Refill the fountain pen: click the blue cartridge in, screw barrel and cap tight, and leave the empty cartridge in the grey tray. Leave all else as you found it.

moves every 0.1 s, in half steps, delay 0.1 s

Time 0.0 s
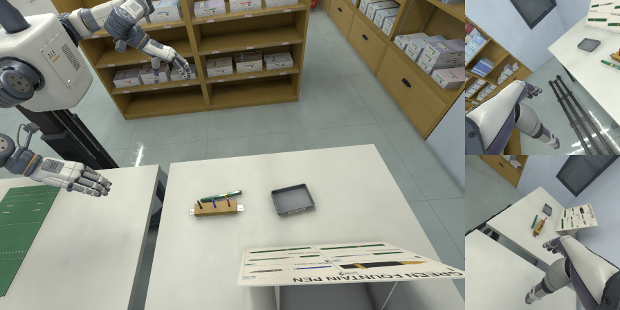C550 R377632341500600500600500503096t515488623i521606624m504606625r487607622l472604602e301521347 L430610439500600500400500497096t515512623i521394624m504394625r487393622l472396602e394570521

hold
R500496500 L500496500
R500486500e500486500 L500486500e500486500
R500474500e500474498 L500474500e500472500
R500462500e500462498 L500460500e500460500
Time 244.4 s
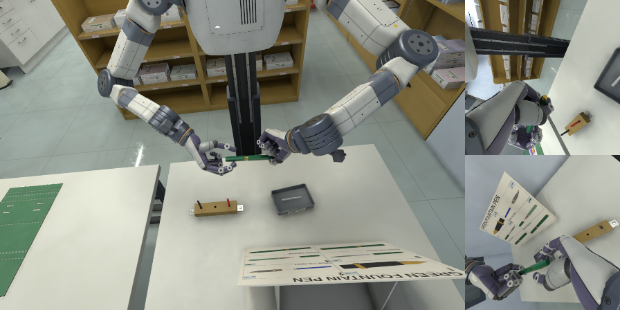C550 R484629357599516504492569428029t515525624i524569625m506569625r490540566l479540559e380607433 L506635356435575486503484401000t537443607i521458563m505460564r490463559l478463555e597583389

R500502500
hold
hold
hold
R498504499t500505500i500496500m500495500
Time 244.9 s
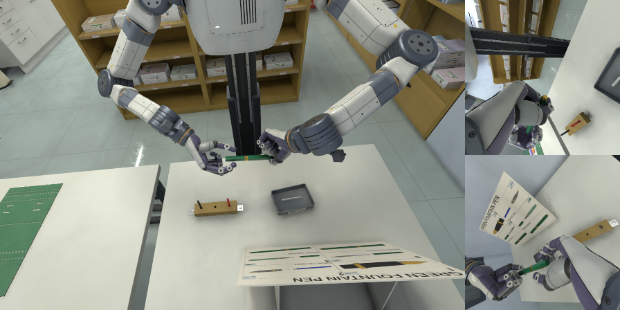C550 R484629357599515504492569428029t515525624i524569625m506569625r490540566l479540559e380607433 L506635356435575486503484401000t537443607i521458563m505460564r490463559l478463555e597583389

R498506499 Li500503500
R500506498t500505500i500496500m500495500
Rt500505500i500496500m500495500
Ri500496500m500495500
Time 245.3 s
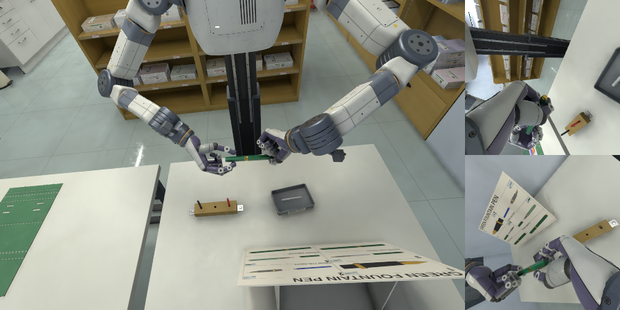C550 R483630357599515504492569428019t515530624i524564625m506563625r490540566l479540559e380607433 L506635356435575486503484401000t537443607i521459563m505460564r490463559l478463555e597583389

Rt500505500i500495500m500495500 Li499502499
Rt500505500i500495500m500495500
Rt500505500i500495500m500495500 Lt492476472
Rt500500499i500501500m500495500
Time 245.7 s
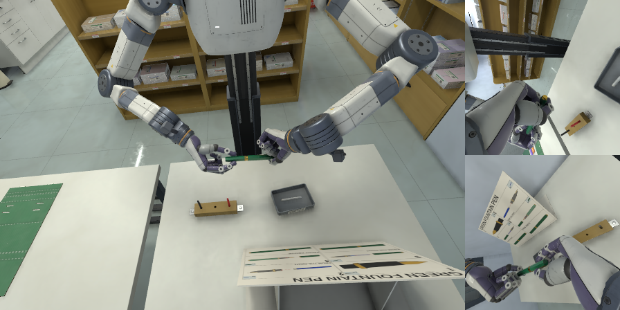C550 R483630357599515504492569428009t515534625i524560626m506557626r490540566l479540559e380607433 L506635356435575486503484401000t537443607i521458563m505460564r490463559l478463555e597583389

Rt500503499i499498499m500499499
Rt501511497i499494498m500497498r500500499 Li499502500
Rt501517495i499491498m499494497r500500497l500500497
Rm499494497l501500497 Li498502500
Ri498490497r500500497
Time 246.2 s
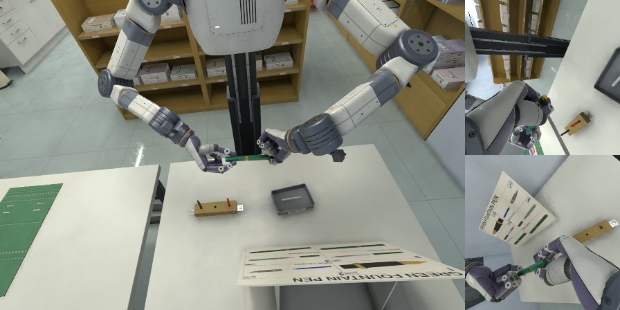C550 R483630357599515504492569428006t515536624i524560626m506554625r490540565l478540558e380607433 L506635356435575486503484401000t536443607i521458563m505460564r490463559l478463555e597583389

R500500500508502500500t502515495i497489496r500500497l501501498
R500498500546506503500l500500498
R500496498586510506500t503516495r500500497l500500498
R499496496607514507500t504517494i498489496m500497499l500500498
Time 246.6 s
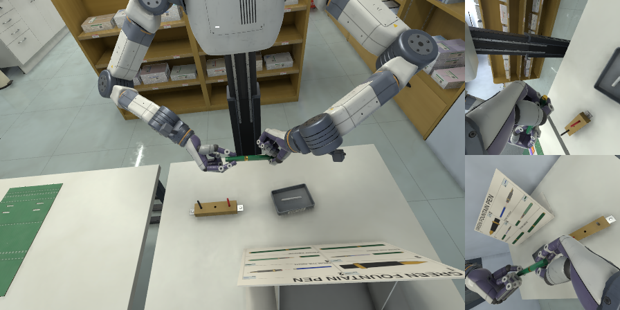C550 R483630357599515504490578438004t514537624i524559626m506552624r490540561l479540555e381608430 L506635356436575485503484401000t536443607i520458563m505460564r490463559l478463555e597583389

R501498496613514508500t504519493i498487495m500496498r500501497l500501498 Li500503500
R501498498613512509500t505520492m500495498l500501498
R500496498615512509500i497487495l500501498
R500496498613512508500r499501499
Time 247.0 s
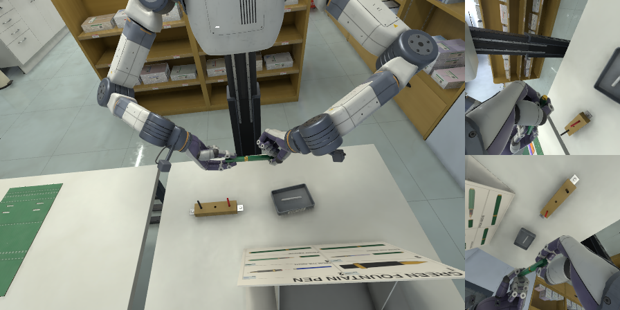C550 R484630356598516506483598512003t513538624i525559626m506552624r490541558l478541553e387606413 L506636356436575485503484401000t536443607i521459563m505460564r490463559l478463555e597583389

R499498496613514508500i496486495l500501499 Li499502500
R501500496613512508500
R501500496613512508500m500496498r500501499
R501500496613514506500e547500466
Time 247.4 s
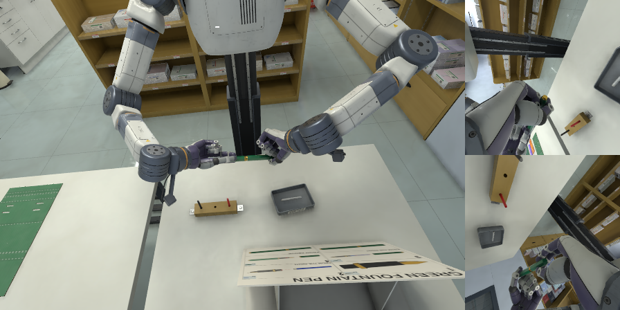C550 R484629356598515510484556581003t514538624i524560626m506552624r490541557l478542551e398606401 L506635356436575485503484401000t536443607i521459563m505460564r490463559l478463555e597582388

R500502498611514506500
R500502498611514508500
R500502498611514508500
R500504498611514508500
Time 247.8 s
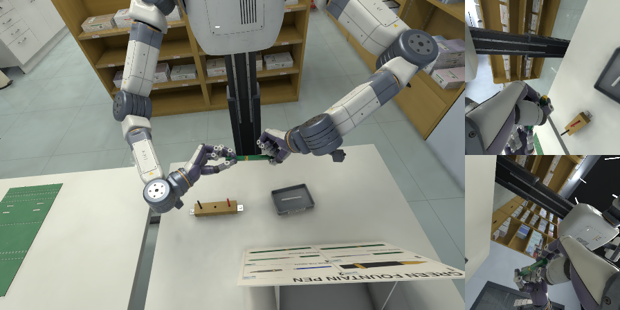C550 R484629355599511511492479597003t514538624i524560626m506552624r490542556l478542551e408607396 L506635356436575486503484401000t536443607i521459563m505460564r490463559l478463555e597582388

R500506500611514506500t505519493i497484494r500501500
R500504500611516506500
R499504502611516508500
R499502502613514508500
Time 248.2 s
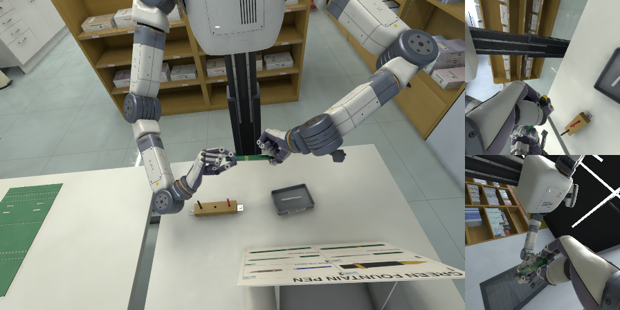C550 R484630355599509509503415552003t514538624i524560626m506552624r490543556l478542551e411614403 L507636356436575486503484401000t536443607i521459563m505460564r490463559l478463555e597582389

R499502504611514508500t506519493m500497499
R499502504611516508500
R499502504611516508500
R499502504613516508500
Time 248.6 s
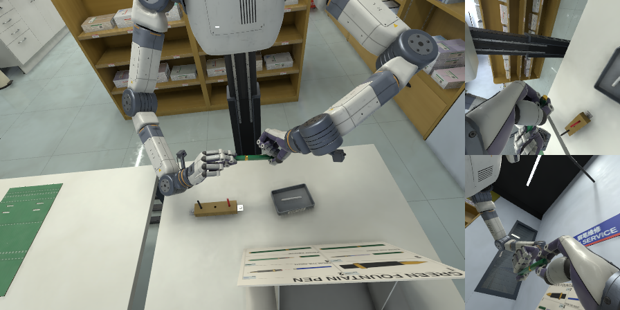C550 R484631355599508506510404473003t514538624i524560626m506552624r490543556l478542551e400618420 L506635356435575486503484401000t536443607i521459563m505460564r490463559l478463555e597582389

R499500506603514508500
R499500506567510506500 Li499501501
hold
Rt511519493m499495498
